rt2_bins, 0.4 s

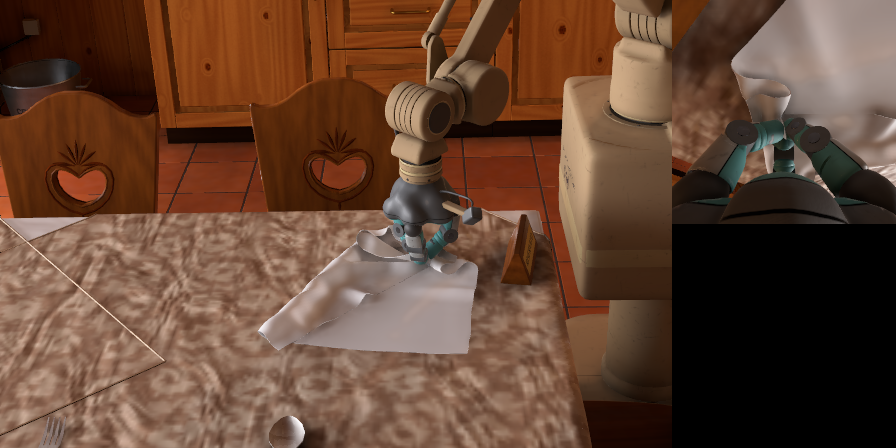R 434 431 797, 0 0 -100, 97 26 0, 0, tips 0 -11 114, 8 4 118, -10 6 116. Camera 424 1849 1603, 8 -88 -47, -100 -7 -5

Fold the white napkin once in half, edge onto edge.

0 138 128 147 129 128 85 255 128 128 128 128 128 128 128 128 128
